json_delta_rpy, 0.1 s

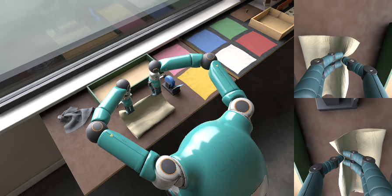R 564 -94 91, 0 0 -100, -100 -1 0, 0, tips 0 -7 143, 12 6 144, -12 6 144. L 559 118 87, 0 -1 -100, 100 0 0, 0, tips 0 6 142, 12 -7 145, -12 -8 145. Base. Camera -69 425 1119, 49 -35 -80, -61 -79 -2

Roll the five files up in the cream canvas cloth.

{"right": {"position": {"x": -11.4, "y": 0.3, "z": 6.5}}, "left": {"position": {"x": -10.9, "y": 0.0, "z": 5.9}}}
